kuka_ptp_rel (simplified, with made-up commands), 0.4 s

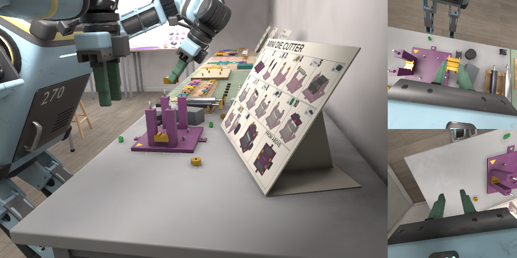R joints 147 58 -91 131 113 -96 75, 369 -233 186, 0 0 -100, 1 100 0, 37. L joints 145 21 -110 90 142 -99 59, 416 96 170, -59 5 -81, 7 100 0, 27. Torso joints 335. Base. Camera 631 -763 311, -18 93 -33, 98 17 -4

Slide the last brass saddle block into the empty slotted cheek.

R: PTP_REL {A1 -0.03, A2 0.07, A3 -0.02, A4 -0.02, A5 -0.04, A6 0.00, A7 -0.10}
L: PTP_REL {A1 -0.90, A2 -0.86, A3 -0.19, A4 -1.17, A5 -0.11, A6 1.78, A7 1.99}
L: GRIP(14.7)
